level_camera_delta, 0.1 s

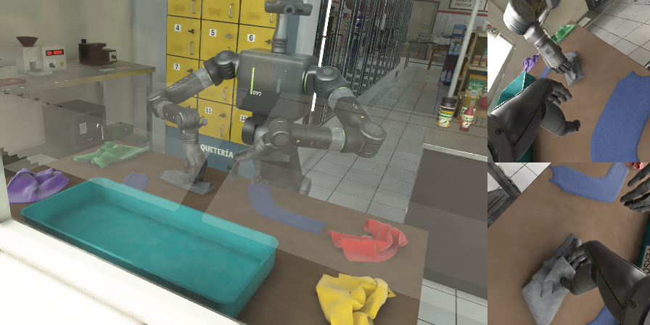R -148 624 1358, -37 90 21, 79 43 -44, 26, tips 15 27 124, 22 66 126, 4 70 126, -13 68 122, -29 70 110. L 54 560 1230, -3 100 1, 90 3 -43, 50, tips 15 -14 124, 21 -79 126, 4 -79 125, -13 -80 122, -28 -82 109. Base. Camera 1463, 3 38 92, 100 -9 0

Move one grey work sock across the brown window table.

R500498500500500500513t500493500i499507499m500503499r501505499l501506499 L500500500500500500501t500501500i500500500m500500500r500500500l500500500 B500500500
